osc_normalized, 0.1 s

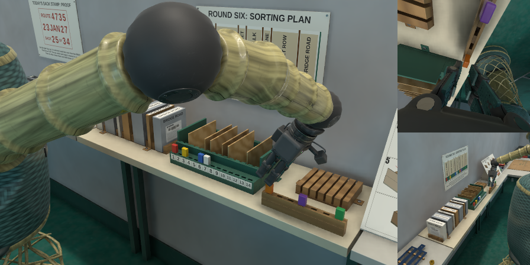R 736 -241 98, -26 42 -87, -86 -51 1, 18. Base. Camera 294 -976 585, 30 87 -40, 94 -33 -3

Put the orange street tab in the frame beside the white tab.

[-0.004, -0.002, -0.035, 0.000, 0.000, 0.000, 0.68, 0.000, 0.000, 0.000]
